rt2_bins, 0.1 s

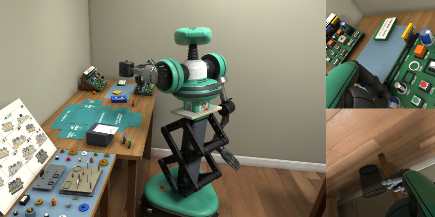R -201 -287 451, -95 32 -1, -20 -63 -75, 96, tips 15 -12 123, 21 106 124, 4 106 125, -13 107 122, -28 104 102. L 566 -5 876, 0 -1 -100, -96 -26 0, 0, tips 14 -42 124, 24 -49 125, 6 -50 125, -10 -40 61, -21 -40 56. Base. Camera -964 1167 1546, 67 -62 -41, -66 -75 7

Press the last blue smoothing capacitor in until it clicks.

0 128 128 128 128 128 128 0 128 128 128 128 128 128 128 128 128 128 128 128 128 128 128 128 128 130 128 128 128 255 128 128 128 128 128 128 128 128 128 128 128 127 128 129 127 128 128 128
